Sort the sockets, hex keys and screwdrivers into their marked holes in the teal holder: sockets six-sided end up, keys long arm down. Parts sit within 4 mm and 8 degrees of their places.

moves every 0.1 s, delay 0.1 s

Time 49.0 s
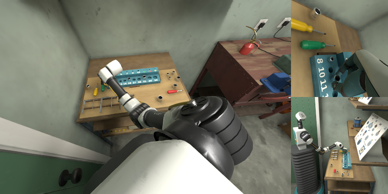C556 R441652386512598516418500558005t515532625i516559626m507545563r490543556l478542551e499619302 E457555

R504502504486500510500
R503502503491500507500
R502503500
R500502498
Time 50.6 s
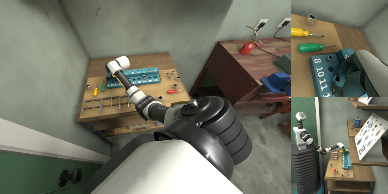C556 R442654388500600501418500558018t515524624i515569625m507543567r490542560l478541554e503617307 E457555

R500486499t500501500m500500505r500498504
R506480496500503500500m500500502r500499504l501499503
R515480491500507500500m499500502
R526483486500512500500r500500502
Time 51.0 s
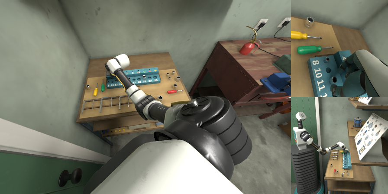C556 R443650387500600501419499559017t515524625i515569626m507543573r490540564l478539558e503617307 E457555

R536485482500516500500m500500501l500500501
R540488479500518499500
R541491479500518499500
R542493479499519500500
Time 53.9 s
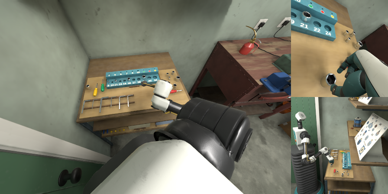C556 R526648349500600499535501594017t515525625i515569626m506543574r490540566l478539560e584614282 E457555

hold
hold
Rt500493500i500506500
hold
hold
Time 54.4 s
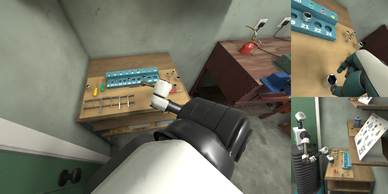C556 R525648349500600499535501594019t515523625i515571626m506543574r490540566l478539560e583615282 E457555

hold
hold
hold
R498501500
R498505500
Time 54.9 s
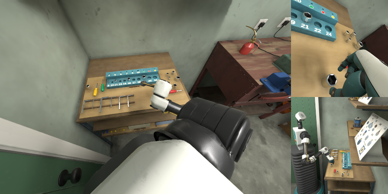C556 R525648349500600499535501594027t515518625i515575626m506543574r490540566l478539560e583615282 E457555

R498510500
R498512500
R498511500
R498510500
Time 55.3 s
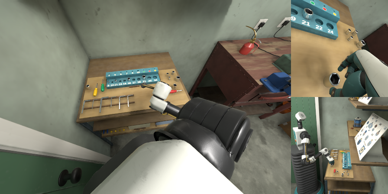C556 R525653349500600499535501594027t515518625i515575626m506543574r490540566l478539560e580618278 E457555

R498508500
hold
hold
hold
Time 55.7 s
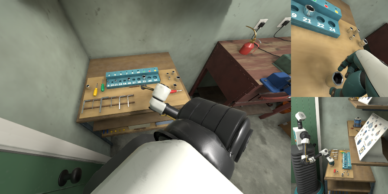C556 R525655349500600499535501594027t515518625i515575626m506543574r490540566l478539560e578620276 E457555

Rt500507500i500494500
hold
Rt500506500i500494500
Rt500505500i500494500
Rt500500499i500493500
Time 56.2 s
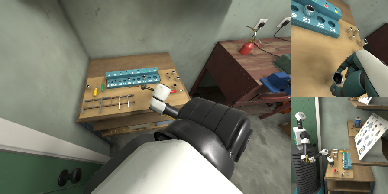C556 R525655349500600499535501594018t515524625i515570626m506543574r490540566l478539560e578620276 E457555

Rt500504499i500495499
Rt501509498i501491497m500500498r500501498l501501498
Rt501516496i502488496m500500497r500500497
R498497500m500500497r500500497l501500497
R498490501t501515497m500500497r500500497l501500498
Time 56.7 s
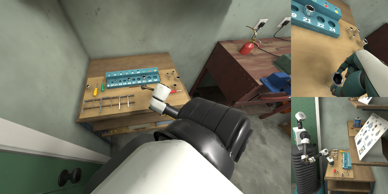C556 R525655349500600499535501594016t515524624i515567625m507543572r490540564l479540558e578620276 E457555

R498483507501502500500t501514497i502487496m500500497r500500497l501500498
R497483520503506502500m500500497r500500497l500500498
R495486533503510504500
R494488544504514506500t501513497i501487497m500500497r500501497l500500498
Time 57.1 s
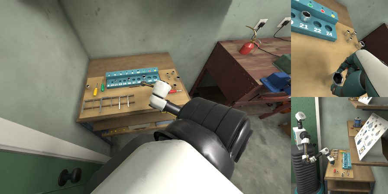C556 R525650353498600501539499592016t515525624i516567625m507543568r490540561l479540555e580617282 E457555

R494489550505515506500
R494491552505516506500m500500497r500501497l500501498
R494492551505516507500
R494493550506516507500
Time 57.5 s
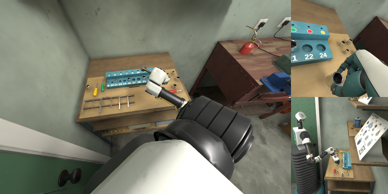C556 R522646376489599509560499580016t515525624i515568626m507544565r490541558l478540553e567619298 E457555

R495494549506515506500m500501499r500501499l500501499
R495496542504513505500
R496498532504510504500
R497503518503506502500m500501499r499501499l500501499
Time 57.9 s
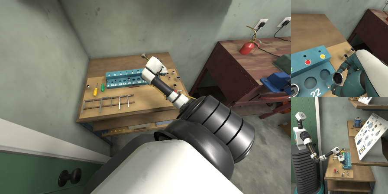C556 R521645394484597517574500568016t515525624i515568626m507544563r490542557l478541552e555620305 E457555

R499506506
hold
R500500498
R500498499
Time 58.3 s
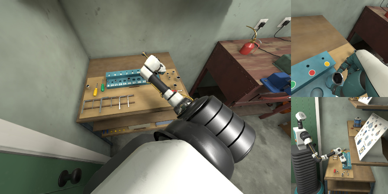C556 R520647399483597520577500564017t515525624i515568626m507545563r490543556l478542551e551620306 E457555

hold
hold
hold
R500497498
R501497498
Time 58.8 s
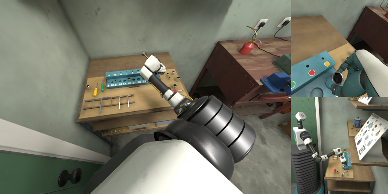C556 R520647399483597520577500564017t515525624i515568626m507545563r489543556l478542551e551620306 E457555

hold
hold
hold
R499500499501500501500
R499501498
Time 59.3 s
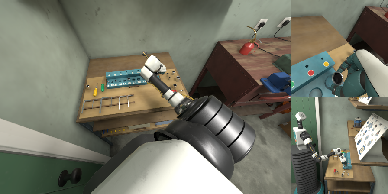C556 R520647399483597520577500564017t515525624i515568626m507545563r489543556l478542551e551620306 E457555

R500502497501500501500
R501502497
R502501496
R502500496499500499500
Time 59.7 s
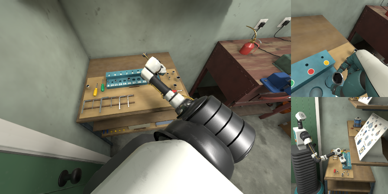C556 R520648398482596521577500564017t515525624i515568626m507545563r489543556l478542551e553621305 E457555

R499500500494500495500
R496500504489500491500
R493501507486500489500
R492504507487500489500
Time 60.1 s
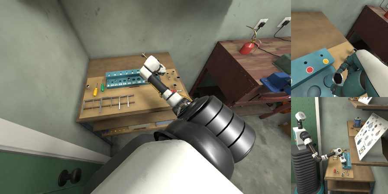C556 R520649399490599511577501564017t515525624i515567625m507545563r489543556l478542551e542620310 E457555

R495504504492500493500
R498503501497500497500
hold
R500498498
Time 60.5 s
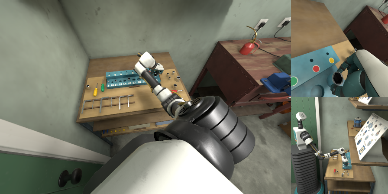C556 R519652400499600500577501564017t515525624i515567626m507545563r489543556l478542551e535619312 E457555

hold
hold
Rt500510498i502490498
Rt500503499i501496499
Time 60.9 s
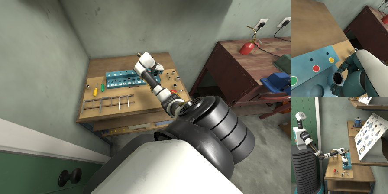C556 R519652400499600501577500564017t515525624i515567626m507545563r489543556l478542551e535619312 E457555

Rt500499500i500501500
Rt500497500i499503500
Rt500495500i499505500
Rt500494500i500506500m500499505r500499504l501498503
